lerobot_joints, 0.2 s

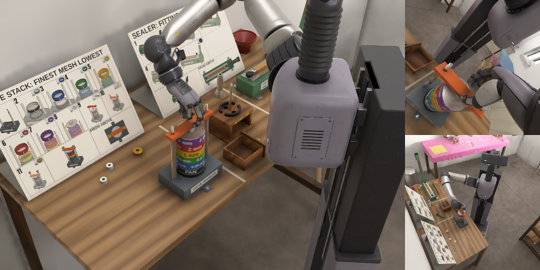R joints 134 61 37 120 139 76 74, 317 -164 224, 0 0 -100, -79 61 0, 27, tips 13 21 104, 20 61 105, 6 60 105, -8 34 55. Torso joints 818. Base. Camera 227 862 1054, 4 -76 -65, -100 -6 1
{"j1.pos": 134.1, "j2.pos": 61.3, "j3.pos": 36.7, "j4.pos": 120.3, "j5.pos": 139.2, "j6.pos": 76.3, "j7.pos": 73.6, "grip.pos": 34, "thumb_x.pos": 12.9, "thumb_y.pos": 20.7, "thumb_z.pos": 103.9, "index_x.pos": 19.8, "index_y.pos": 61.2, "index_z.pos": 104.9, "middle_x.pos": 5.6, "middle_y.pos": 60.2, "middle_z.pos": 104.7, "ring_x.pos": -8.4, "ring_y.pos": 33.8, "ring_z.pos": 54.5, "t1.pos": 817.9, "forward.pos": 0.0, "left.pos": 0.0, "turn_left.pos": 0.0}

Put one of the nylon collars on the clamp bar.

{"j1.pos": 131.7, "j2.pos": 53.5, "j3.pos": 41.5, "j4.pos": 115.5, "j5.pos": 141.3, "j6.pos": 84.9, "j7.pos": 62.4, "grip.pos": 29, "thumb_x.pos": 12.9, "thumb_y.pos": 21.6, "thumb_z.pos": 103.7, "index_x.pos": 19.8, "index_y.pos": 58.9, "index_z.pos": 105.0, "middle_x.pos": 5.6, "middle_y.pos": 58.5, "middle_z.pos": 104.6, "ring_x.pos": -8.4, "ring_y.pos": 33.7, "ring_z.pos": 54.8, "t1.pos": 817.9, "forward.pos": -0.1, "left.pos": 0.1, "turn_left.pos": 0.0}
